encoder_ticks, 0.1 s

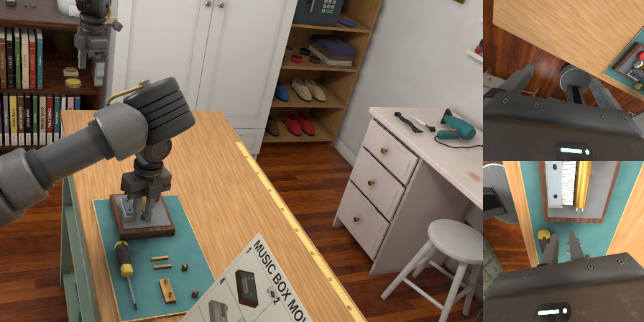R joints 121 13 -127 106 -54 21 -90, 508 -129 102, 0 0 -100, 100 0 0, 20. L joints 139 28 -134 89 -74 42 140, 547 320 278, 0 0 -100, 0 -100 0, 110. Torso joints 698. Base. Camera -24 -1012 910, 59 63 -51, 79 -58 20
3421,2192,605,3255,1434,2285,1027,20,3628,2363,519,3062,1201,2527,3643,110,698,0,0,2048

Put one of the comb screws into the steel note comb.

3422,2305,598,3305,1391,2256,820,20,3628,2365,519,3063,1202,2526,3644,110,699,0,0,2048
